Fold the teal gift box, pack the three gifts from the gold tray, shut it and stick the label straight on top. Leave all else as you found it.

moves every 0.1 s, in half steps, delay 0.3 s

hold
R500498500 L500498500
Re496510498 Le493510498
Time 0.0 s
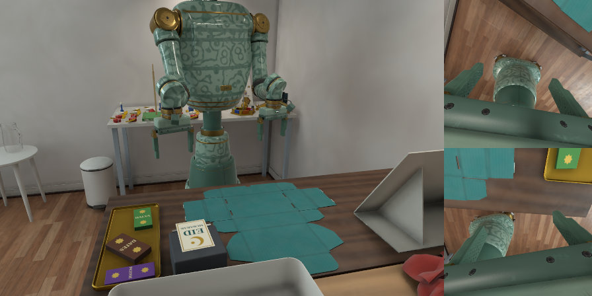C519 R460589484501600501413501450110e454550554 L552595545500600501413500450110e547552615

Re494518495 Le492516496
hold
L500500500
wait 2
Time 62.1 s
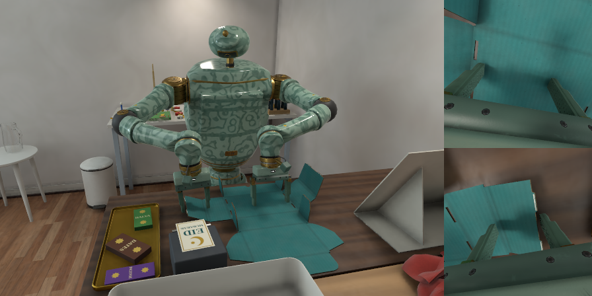C519 R480627458507600502402507479070e416565497 L542628468504598482402500478106e596559520

R525474504500498503500
R525482504501500504476
R521494502
R513504500500500503482
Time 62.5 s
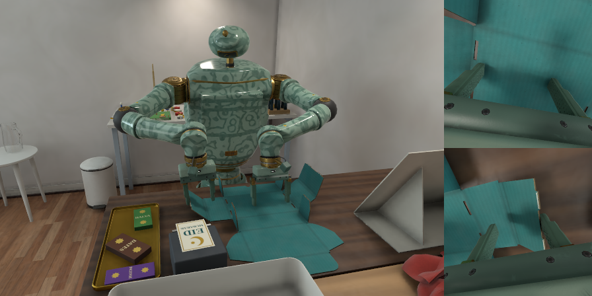C519 R484619459507600501403507479054e419561495 L542628468504598482402500478106e596559520

R502506499499500506500
R495504496499500508500
R495504496
R498504497
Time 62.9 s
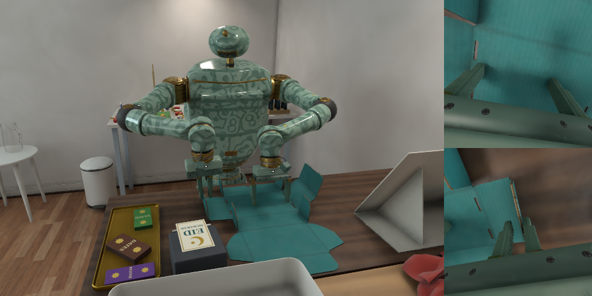C519 R487618460503600501402504479014e422560493 L542628468504598482402500478106e596559520

hold
R500502497500500500486
hold
hold
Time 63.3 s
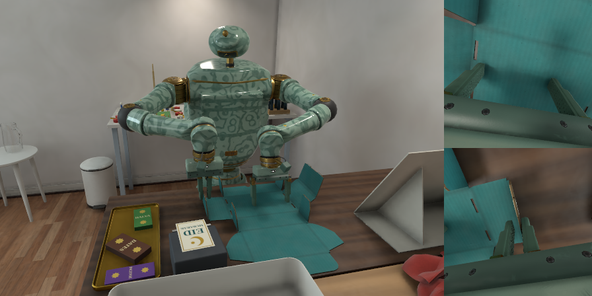C519 R486618459500600500402500479014e422559493 L542628468504598482402500478106e596559520

hold
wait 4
R504488499500500500507
R511472502
R520460503
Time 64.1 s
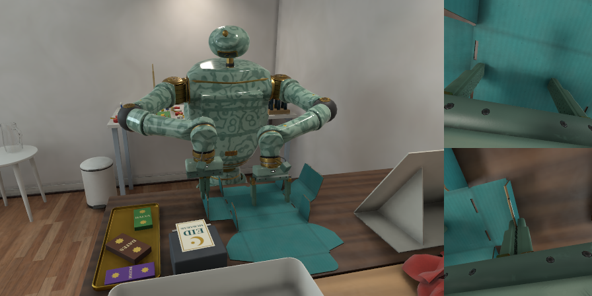C519 R486618459500600500402500479002e422559493 L542628468504598482402500478106e596559520

R528456504
R536456505
R543462508
R549470508
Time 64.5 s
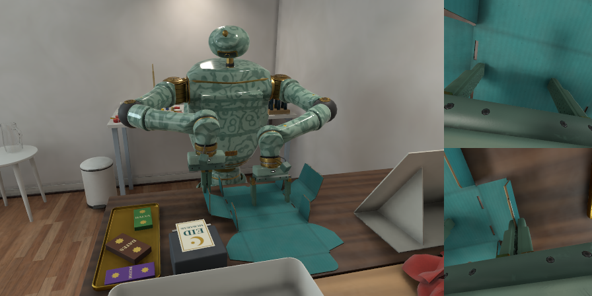C519 R489610460499600500402499479002e425554492 L542628468504598482402500478106e596559520

R554478509
R552488509
R543498508
R526502505
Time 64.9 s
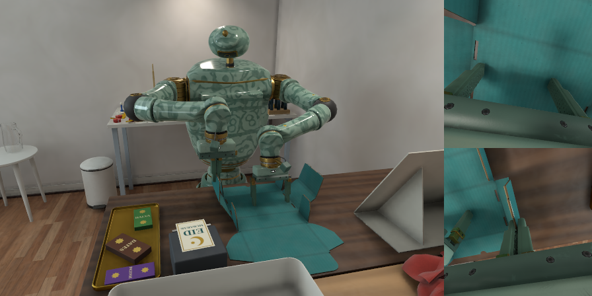C519 R498602462499600500402499479002e432549490 L542628468504598482402500478106e596559520

R510506500
R489510496
R472514493
R461520492
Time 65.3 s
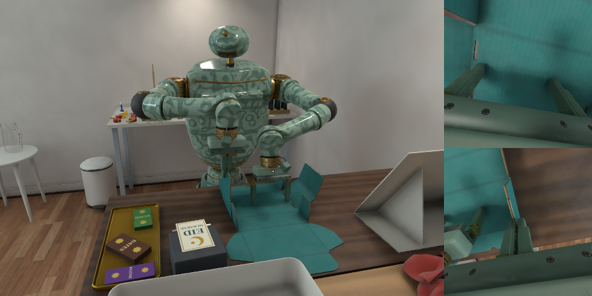C519 R503601463499600500402499479002e436548489 L542628468504598482402500478106e595559520

R457526490
R460528490
R470526493
R484518495
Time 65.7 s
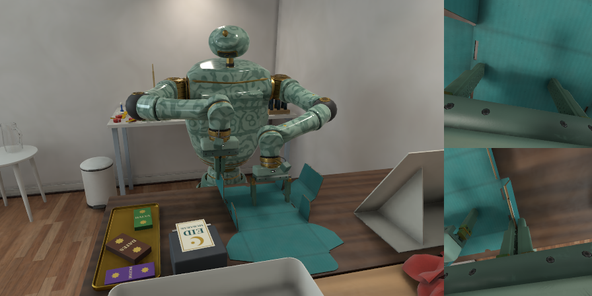C519 R496603461500600499402500479002e430549490 L542628468504598482402500478106e596559520

hold
hold
hold
R502502499503500500526
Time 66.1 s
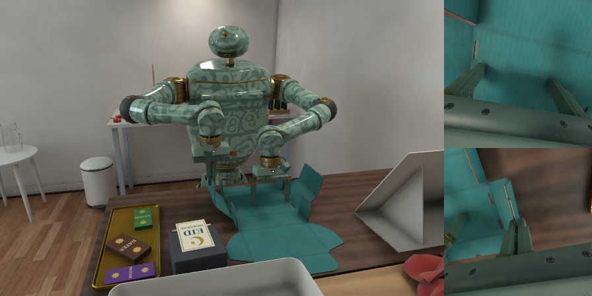C519 R491606460500600499402500479002e426552491 L542628468504598482402500478106e596559520

hold
hold
hold
R498490497
R498468497
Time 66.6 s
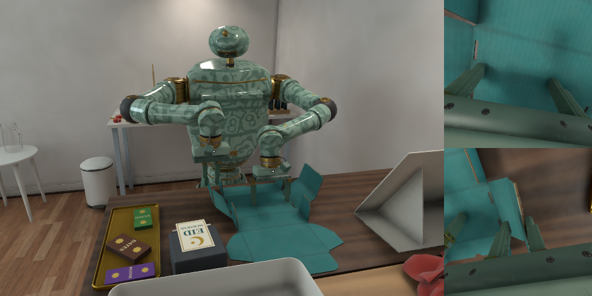C519 R492606461500600500402500479028e426552491 L542628468504598482402500478106e595559520

R498454501500490500516
R501454512500476500500
R505470524500456500519
R510492533501436502500e500514500
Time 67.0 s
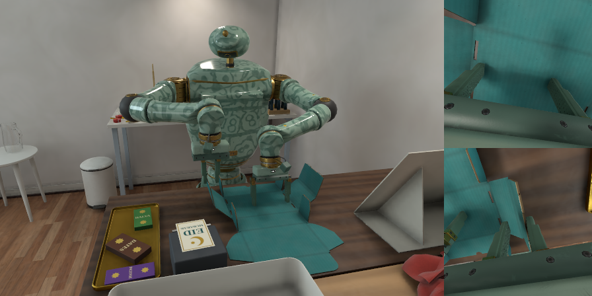C519 R491601461500600500402500478029e426548491 L542628468504598482402500478106e595559520

R513506540501426502517
R514510542501424502500
R514514542501422502509
R514522542501422502500
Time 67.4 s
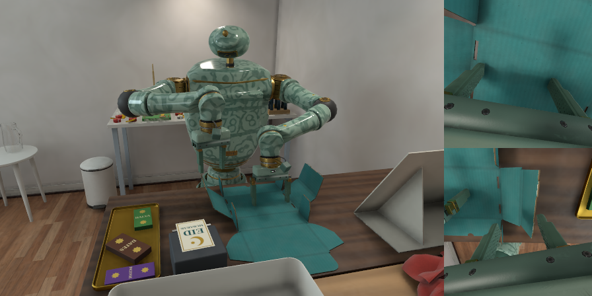C519 R492596467500600500418500443076e425549492 L542628468504598482402500478107e595559520

R517530542500424500508
R517536542500424500500e510548503
R516542538501426502504e512554503
R515548534501432502500e512554506
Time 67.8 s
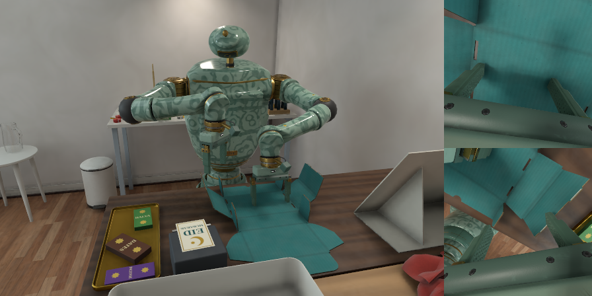C519 R495599477500600500463500407096e425555492 L542628468504598482402500478107e595559520

R512558523501450502500e510558510
R508572507500476500500
R505568494500494500500
R502544483
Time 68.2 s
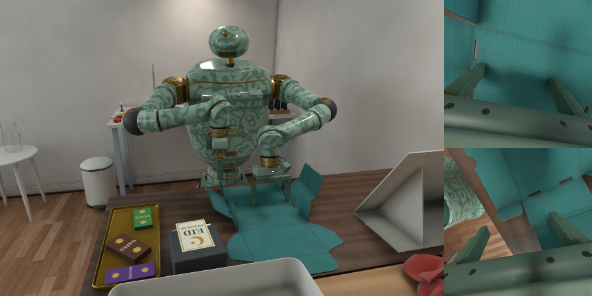C519 R498609485500600500515500401100e428567493 L542628468504598482402500478107e596559520

R502518479
R504500479
R505486476500500500497
R507474470
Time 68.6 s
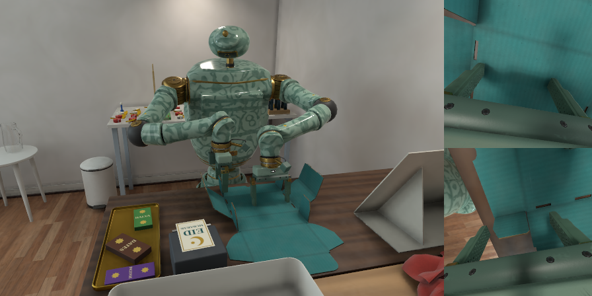C519 R499620484500600500521500402100e429575495 L542628468504598482402500478107e596559520

R510470463500500500490
R510474457501500502500 L500530503
R511484454504502502489
R514494452507502502500
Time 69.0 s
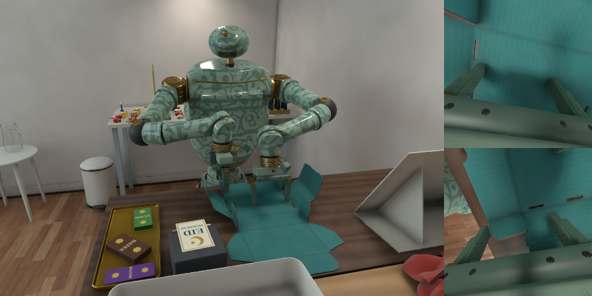C519 R501616480500600502522502402089e431571493 L542628468504598482402499478106e596559520

R514504452508500501492
R514512455508500501500 L500530503
R513518460506500501500
R509522468503500500500
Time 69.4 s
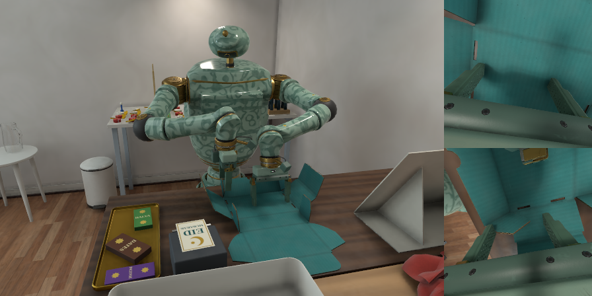C519 R504612472498600508521508403072e438567491 L542628468504598482402500478106e595559520

R504520479
R502518489
R500510500496502501504
R496504511494500499500e485512504
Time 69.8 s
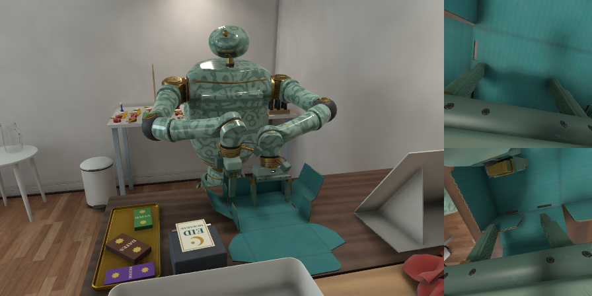C519 R506613465497599514522514403071e444567490 L542628468504598482402500478106e595559520

R494500522490500497507
R490498530488502497500
R488500537486502498508
R486506538486500498500
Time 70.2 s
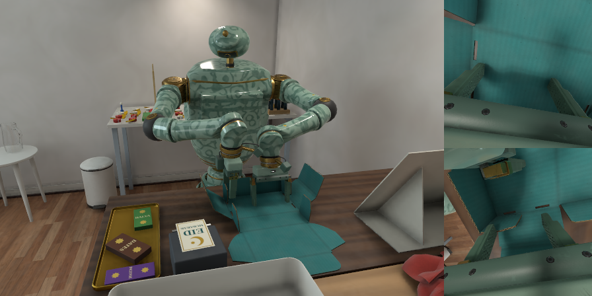C519 R506613466498599512522512403083e442568491 L542628468504598482402500478106e595559520

R489498528490500497511
R491478512494500499500
R499466476499500498505
R508468434503500500500
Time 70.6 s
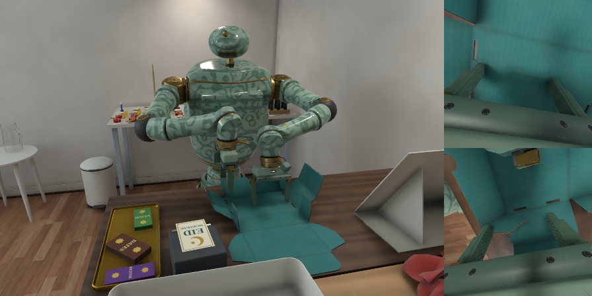C519 R503612474500600502522502402102e434569492 L542628468504598482402500478106e595559520

R515482404504500502503e556488488
R522500389507500502500e578498491
R521522394
R517540410494500499500
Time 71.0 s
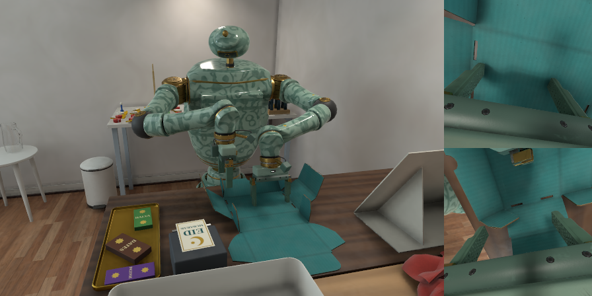C519 R504606466500600501521501402110e439564490 L542628468504598482402500478106e595559520

R510550437
R505548466
R503536488494500499500
hold
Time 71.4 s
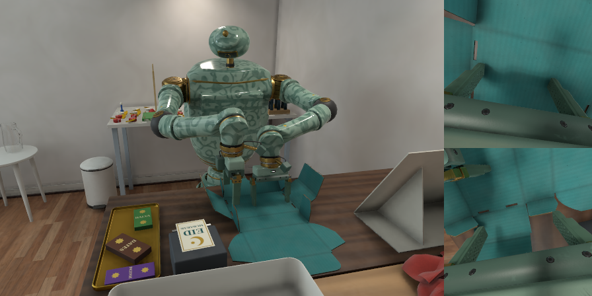C519 R508611445500600503522503402110e455566490 L542628468504598482402500478106e595559520

R500506497
R500504497
hold
hold
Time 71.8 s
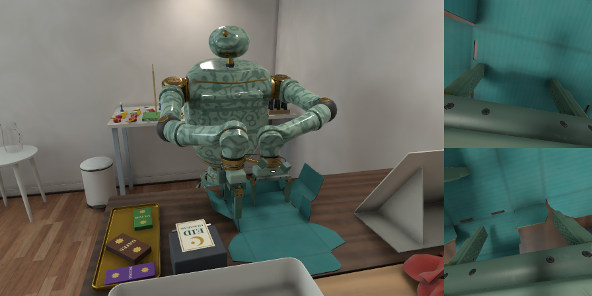C519 R508616443500600500522500402110e455568491 L542628468504598482402500478106e595559520

R499504506500496500500
R498506514500492500500
R496498521
R495486526503498500500
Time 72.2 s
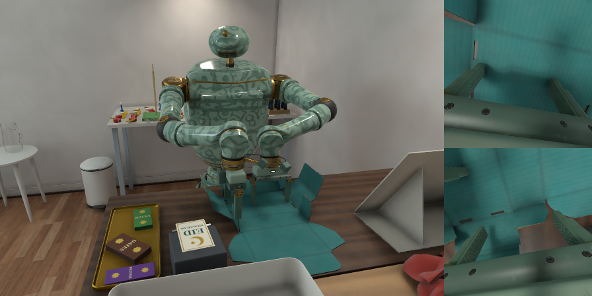C519 R508616443500600500522500402110e454569491 L542628468504598482402500478106e595559520

R494482535506498501500
R493482540511498502500
R492484546518496504500
R492490549524494505500
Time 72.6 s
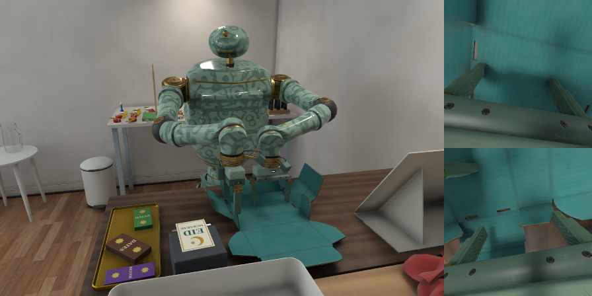C519 R507614448500600499525499403110e449569491 L542628468504598482402500478106e595559520

R494498552525492506500
R493506550524492505500
R493516548520492503500
R494524542514492502500
